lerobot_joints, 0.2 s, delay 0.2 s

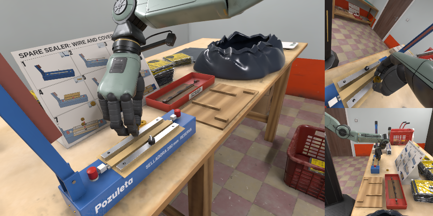R joints -76 43 40 36 -93 -106, 115 602 98, 0 0 -100, -100 0 0, 20, tips 19 35 149, 31 74 150, 8 74 150, -13 48 80. Torso joints 759. Base. Camera -239 406 352, 83 28 -48, 27 -96 -9
{"j1.pos": -75.7, "j2.pos": 43.4, "j3.pos": 39.8, "j4.pos": 35.8, "j5.pos": -93.2, "j6.pos": -105.6, "grip.pos": 17, "thumb_x.pos": 19.0, "thumb_y.pos": 35.4, "thumb_z.pos": 148.9, "index_x.pos": 30.8, "index_y.pos": 74.5, "index_z.pos": 149.9, "middle_x.pos": 8.2, "middle_y.pos": 73.8, "middle_z.pos": 150.2, "ring_x.pos": -13.3, "ring_y.pos": 48.4, "ring_z.pos": 79.7, "t1.pos": 758.9, "forward.pos": 0.0, "left.pos": 0.0, "turn_left.pos": 0.0}

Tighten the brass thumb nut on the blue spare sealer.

{"j1.pos": -74.8, "j2.pos": 32.7, "j3.pos": 59.5, "j4.pos": 36.7, "j5.pos": -87.7, "j6.pos": -82.9, "grip.pos": 2, "thumb_x.pos": 21.2, "thumb_y.pos": 52.9, "thumb_z.pos": 143.8, "index_x.pos": 29.8, "index_y.pos": 68.2, "index_z.pos": 147.4, "middle_x.pos": 8.2, "middle_y.pos": 67.2, "middle_z.pos": 146.8, "ring_x.pos": -13.3, "ring_y.pos": 48.4, "ring_z.pos": 75.7, "t1.pos": 758.9, "forward.pos": 0.1, "left.pos": -0.1, "turn_left.pos": 0.0}
